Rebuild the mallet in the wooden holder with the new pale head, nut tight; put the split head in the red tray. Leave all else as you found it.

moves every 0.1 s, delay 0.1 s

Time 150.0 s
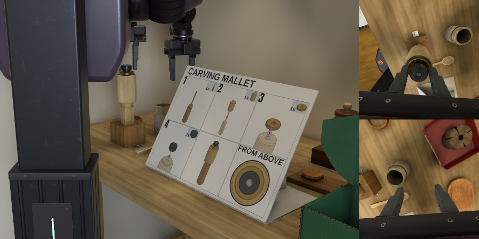C516 R504574623500600500590500544056e544478566 L462561592500600500592500540039e398452565

L499499499500447500500
L499500499500447500500
L499500498500447500500
L499499498501446500500
L499499499501446500500
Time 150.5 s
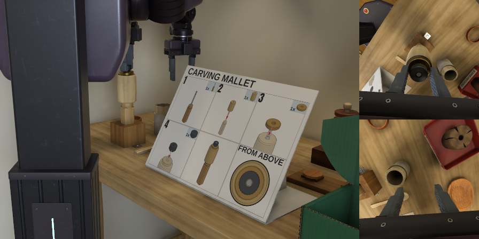C516 R504574623500600500590500544056e544478566 L462561592500600500514500599039e394459573

L499499499500447500500
L499500499500447500500
L498500499500447500500
L499499498500447500500
L499499498500447500500e501507504
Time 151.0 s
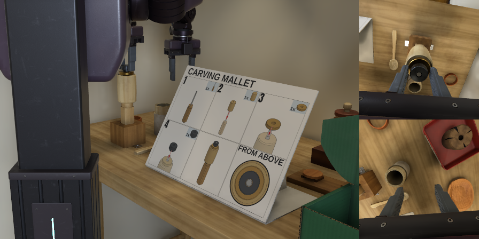C516 R504574623500600500590500544056e544478566 L462561592500600500424500564039e391467580

L499500499500447500500e502502501
L499500499500447500500e502500500
L499499498500446500500e502502501
L499499499500446500500e502499499
L499499499500447500500
